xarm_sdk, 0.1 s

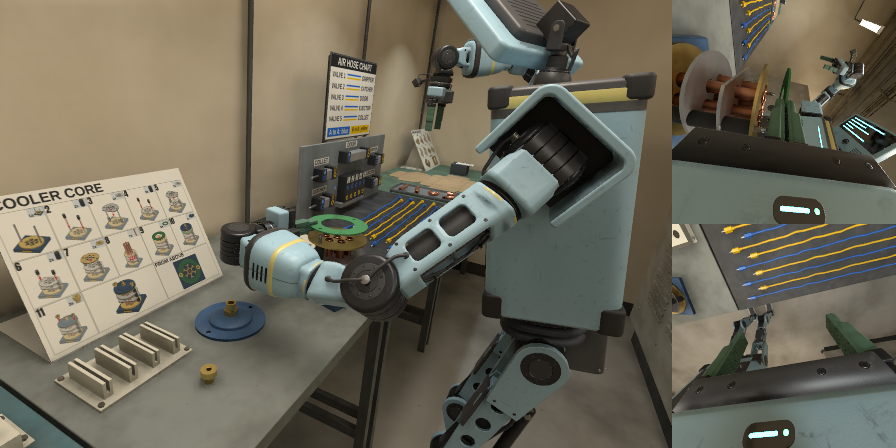R 340 -369 405, 0 0 -100, 0 -100 0, 110. L 463 183 181, -26 -96 0, 0 0 100, 2. Base. Camera 26 965 493, 41 -86 -32, -89 -45 9
right.set_servo_cartesian([339.6, -368.9, 405.4, 179.9, -0.1, -0.1])
right.set_gripper_position(850)
left.set_servo_cartesian([462.6, 183.0, 180.7, 90.1, 0.2, -15.3])
left.set_gripper_position(17)
base.move(0.0, 0.0, 0.0)

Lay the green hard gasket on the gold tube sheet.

right.set_servo_cartesian([339.2, -368.7, 405.4, 179.9, -0.1, -0.1])
left.set_servo_cartesian([461.6, 183.6, 177.5, 89.7, 0.3, -15.1])
left.set_gripper_position(0)
base.move(0.0, 0.1, 0.0)
